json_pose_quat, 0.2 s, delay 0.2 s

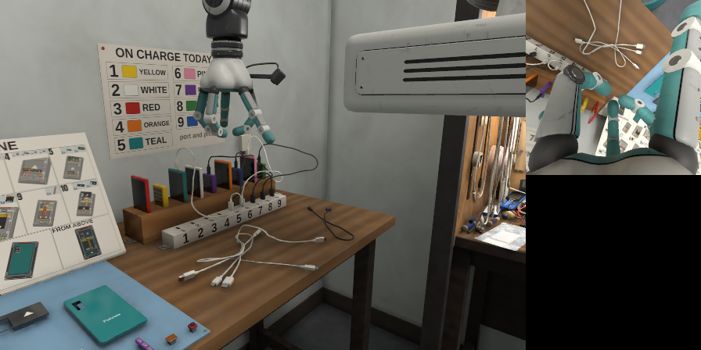R 489 87 268, 4 0 -100, 35 94 2, 18, tips 0 -19 131, 109 -36 132, 9 13 131, -10 12 132, -112 -37 130. Base. Camera -32 560 354, 65 -72 -23, -74 -67 -1
{"arm": {"position": [0.489, 0.087, 0.268], "rotation": [0.020, 0.178, 0.984, 0.004], "gripper": 0.018, "thumb": [0.000, -0.019, 0.131], "index": [0.109, -0.036, 0.132], "middle": [0.009, 0.013, 0.131], "ring": [-0.010, 0.012, 0.132], "little": [-0.112, -0.037, 0.130]}, "base": [0.000, 0.000, 0.000]}

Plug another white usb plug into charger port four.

{"arm": {"position": [0.489, 0.146, 0.267], "rotation": [0.017, 0.394, 0.919, 0.014], "gripper": 0.020, "thumb": [0.000, -0.018, 0.132], "index": [0.113, -0.037, 0.129], "middle": [0.010, 0.015, 0.132], "ring": [-0.011, 0.015, 0.133], "little": [-0.113, -0.037, 0.129]}}
